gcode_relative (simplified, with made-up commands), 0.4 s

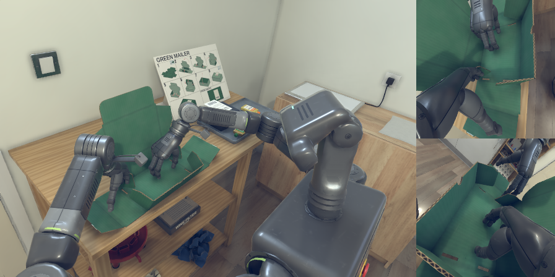R 563 -49 877, 5 1 -100, 3 100 1, 58, tips 15 11 124, 24 83 125, 6 83 125, -10 40 66, -21 39 60. L 540 155 920, -12 15 -98, -62 76 19, 96, tips 15 21 118, 22 -114 119, 3 -114 121, -12 -116 117, -28 -110 98. Base. Camera 10 451 1531, 50 -66 -56, -75 -65 9

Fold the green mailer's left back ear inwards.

T1 G91 G1 X0.1 Y-0.3 Z-0.1 A0.0 B0.0 C0.0 S55.0
T2 G91 G1 X3.5 Y-48.8 Z4.0 A4.3 B3.6 C15.4 S96.0
T2 M100 (index) -0.9 0.3 0.0
